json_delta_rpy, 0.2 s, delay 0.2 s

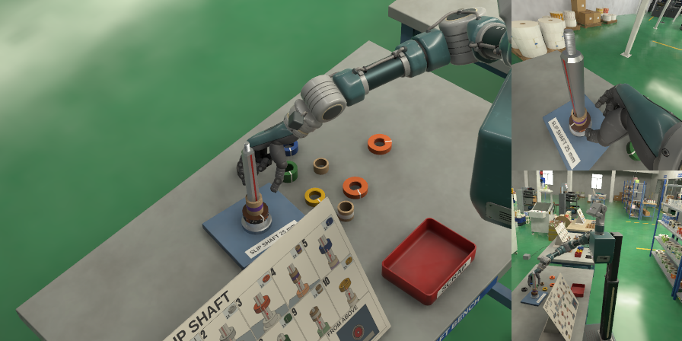R 563 -2 105, -7 50 -87, 99 12 -1, 30, tips 15 16 124, 15 78 125, 6 44 74, -10 40 66, -21 39 60. Base. Camera -86 976 1396, 38 -57 -73, -87 -48 -8

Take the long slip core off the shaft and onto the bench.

{"arm": {"position": {"x": -1.5, "y": 13.8, "z": -4.4}}}
